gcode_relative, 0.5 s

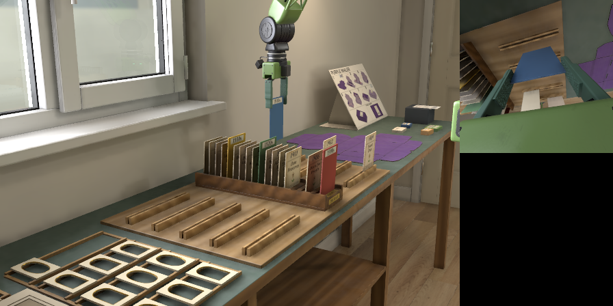R 922 -93 217, 0 0 -100, 22 -98 0, 89. Camera -266 1244 489, 71 -66 -24, -69 -73 -2

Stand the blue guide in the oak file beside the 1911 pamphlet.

G91 G1 X-82.2 Y65.6 Z49.5 A-0.1 B-0.6 C0.0 S86.4
